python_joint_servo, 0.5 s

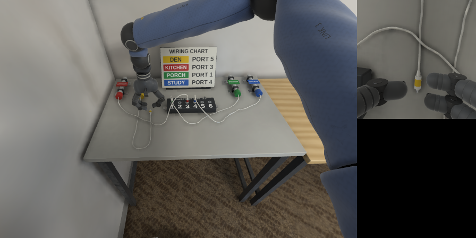R joints 107 0 -113 89 -68 17 79, 739 189 57, 0 0 -100, -17 99 0, 23, tips 0 -23 159, 15 22 160, -15 22 160. Torso joints 646. Camera 137 3 621, 68 4 -73, 6 -100 0
arm.servo_j([1.863, 0.000, -1.970, 1.551, -1.182, 0.290, 1.377])
arm.gripper.move(0.023)
arm.move_thumb(0.000, -0.023, 0.159)
arm.move_index(0.015, 0.022, 0.160)
arm.move_middle(-0.015, 0.022, 0.160)
torso.move(0.646)

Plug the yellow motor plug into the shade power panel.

arm.servo_j([1.847, -0.002, -1.973, 1.553, -1.175, 0.271, 1.385])
arm.move_thumb(0.000, -0.024, 0.159)
arm.move_middle(-0.015, 0.021, 0.160)
